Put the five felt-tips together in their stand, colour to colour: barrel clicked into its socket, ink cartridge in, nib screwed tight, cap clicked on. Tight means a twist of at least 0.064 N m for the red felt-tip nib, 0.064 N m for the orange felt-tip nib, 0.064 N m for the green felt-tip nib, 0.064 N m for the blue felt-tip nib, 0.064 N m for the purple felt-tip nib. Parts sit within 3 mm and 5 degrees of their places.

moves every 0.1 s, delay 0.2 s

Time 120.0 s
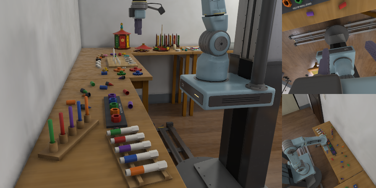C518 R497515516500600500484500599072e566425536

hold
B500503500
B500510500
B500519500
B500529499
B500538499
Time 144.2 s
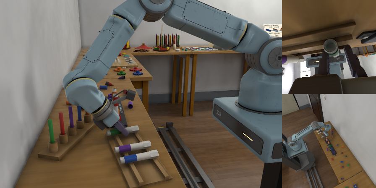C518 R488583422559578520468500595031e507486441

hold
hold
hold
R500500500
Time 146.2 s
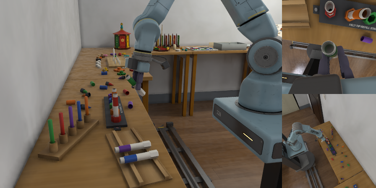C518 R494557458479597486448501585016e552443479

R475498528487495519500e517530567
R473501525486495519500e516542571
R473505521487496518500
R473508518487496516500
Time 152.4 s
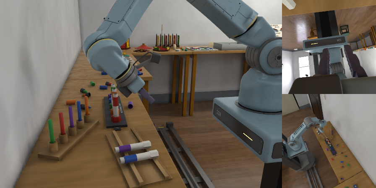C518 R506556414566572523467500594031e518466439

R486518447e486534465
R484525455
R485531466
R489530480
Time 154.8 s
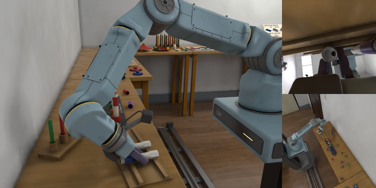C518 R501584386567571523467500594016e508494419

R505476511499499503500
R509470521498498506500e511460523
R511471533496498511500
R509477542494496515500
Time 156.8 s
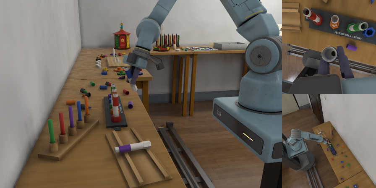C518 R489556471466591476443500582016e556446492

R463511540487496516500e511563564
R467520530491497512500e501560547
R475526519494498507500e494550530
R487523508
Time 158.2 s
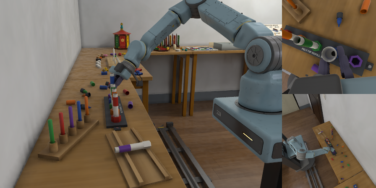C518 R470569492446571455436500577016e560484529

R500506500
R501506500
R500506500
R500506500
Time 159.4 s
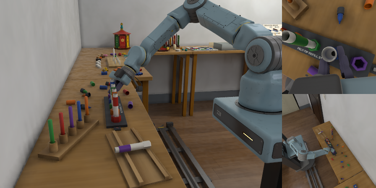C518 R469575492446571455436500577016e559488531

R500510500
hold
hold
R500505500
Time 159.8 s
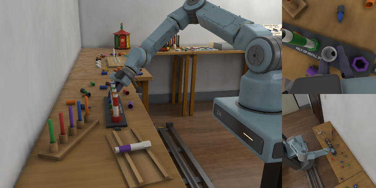C518 R469576492445570455436499577016e559490531

R500502500500500499514
R500501499
hold
hold
R501499501
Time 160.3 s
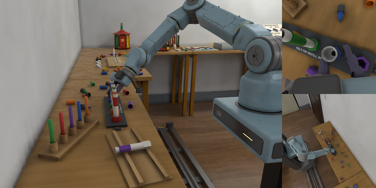C518 R470576492446571455436500577031e559489531

R504495502
R509489504
R515480507
R519471508502500498500
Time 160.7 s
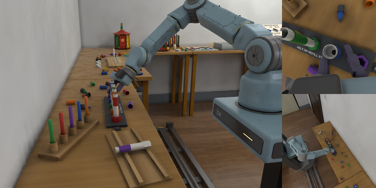C518 R471575492446571455436500577031e559488531

R525467499505501494500
R528468486507503490500
R530473475510504487500
R530479466512504485500e491438437
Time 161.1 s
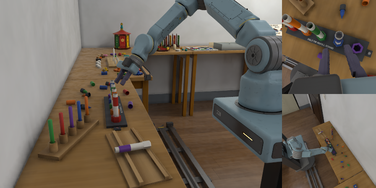C518 R482561492451578461438500578031e567468523

R526485459512504484500e486448432
R523490457512504484500e483458429
R520492454512504484500e483468432
R518494454511504484500e485479440
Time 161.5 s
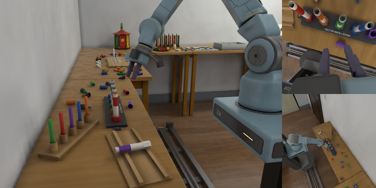C518 R493553476468592478443500582031e562444494

R515495454511504484500e485488450
R512497453511505483500e482495458
R509498453510505483500e478500462
R507500450510504483500e473506463
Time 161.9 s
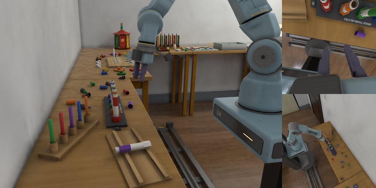C518 R499551458488599493448500585031e558438476

R505501448510504483500e469512466
R503503447510505482500
R501504449509505482500
R498506450508504482500
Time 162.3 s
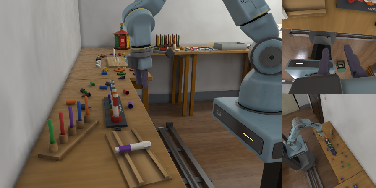C518 R502551436514599508454500589031e546440460

R495509451508504482500
R492513452508505482500
R490517455508505482500
R488522461507504482500
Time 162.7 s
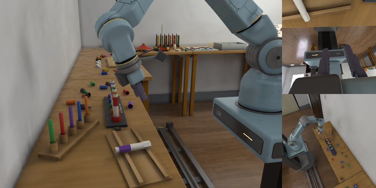C518 R500554414541590518460500592031e530452445

R487528468506504484500
R489534475504503488500e473554477
R492533485502502492500
R496526494501502496500
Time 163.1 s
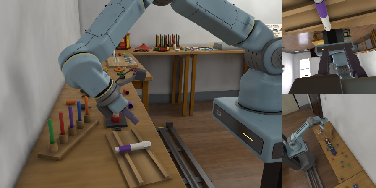C518 R494565398562575523466500594031e514475429

R498516498
R500506500500500500500
R500502500
hold
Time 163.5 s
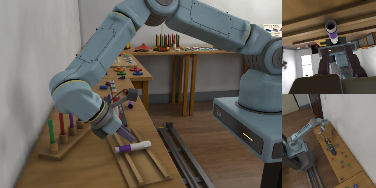C518 R493574395567571523467500595031e508488425

hold
R504509503
R507517505
R508520506
R507516505
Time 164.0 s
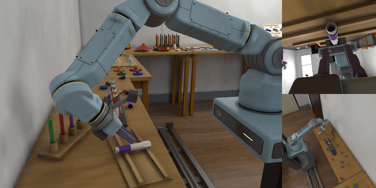C518 R494577396567571523467500594031e508490425

R505511503
R503506502500500500469
hold
hold
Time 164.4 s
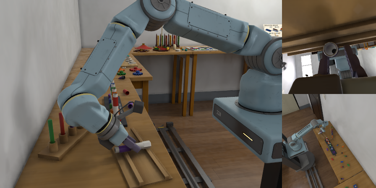C518 R497583398567571523467500594031e507492426

hold
hold
hold
R500499500
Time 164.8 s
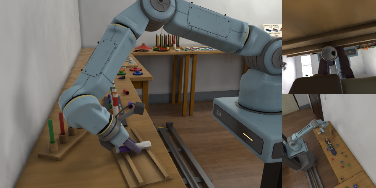C518 R497583398567571523467500594017e507492426

R500493500
R501485502
R505476511499499503500
R509470522497498506500
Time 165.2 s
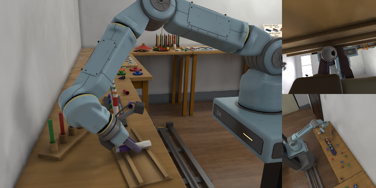C518 R497581398567571523467500594016e508489427

R511471534496497511500
R510477543494496515500e526448539
R508481548493496518500e531450543
R504485550492496519500
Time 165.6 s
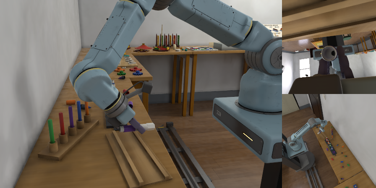C518 R501570409557580522464500593016e516469439

R501487550492495519500
R497487552491495519500
R494488554491495519500
R491490554490495519500
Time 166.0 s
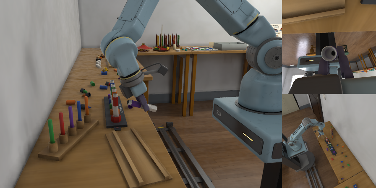C518 R503563431530594514458500591016e532451456

R489491552490495519500
R486491553490495519500
R483493552489495518500e527495539
R480494552488496518500e524501541
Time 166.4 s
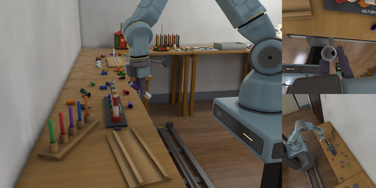C518 R500559452505600502452500588016e544444469

R478495552488496519500e522509549
R476496550488495519500e521519557
R472498549487495518500e521530565
R468500550486495518500e523545574
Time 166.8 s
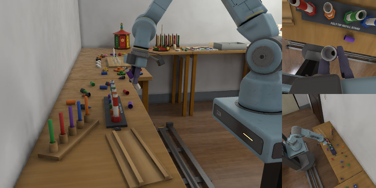C518 R492556475478596485446500584016e555445488

R465504548486495519500e519556571
R464509543487496517500e510560558
R467518534489497513500e499557542
R472526524492498509500
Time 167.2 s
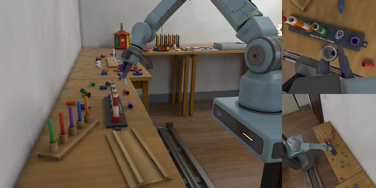C518 R479557496455582466439500579016e564462516

R482525511
R492520502
R498512498
hold
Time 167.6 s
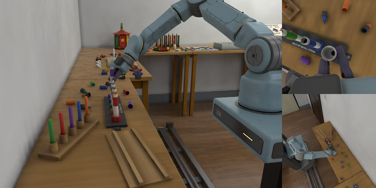C518 R467566508445571455437500578016e562483530

hold
hold
hold
R500502499500499500500
R500504499499497500500
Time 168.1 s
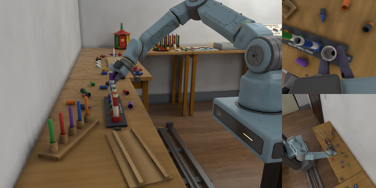C518 R467569508445571455437500577016e561485531

R500506499
R500506500
R500506500
R500506500
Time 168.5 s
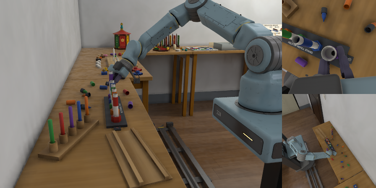C518 R467570507447570453435501576016e561487531

R500506500
R500506499
R500506499
R500508499500500500500
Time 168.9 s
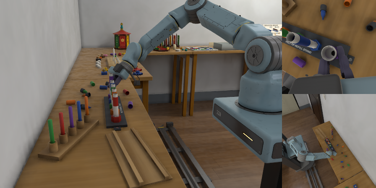C518 R467573507447571453435501576016e560489532

R500509499
R500508499
R499509499
R499511499
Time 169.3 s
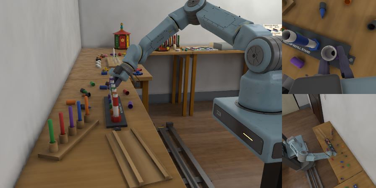C518 R467575507446570454435500576016e560491533

R499512499
R499511499
hold
hold
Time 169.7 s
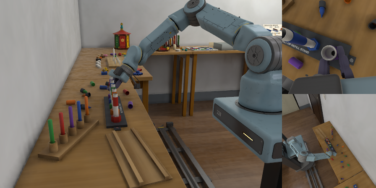C518 R467576507446570454435500576017e560492533

R500506499
R500502499500500499514
hold
R499501499
hold
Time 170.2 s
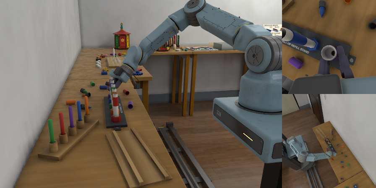C518 R467576507446570454435500576017e560492533

R501499501
R505495503
R510489504
R514479507
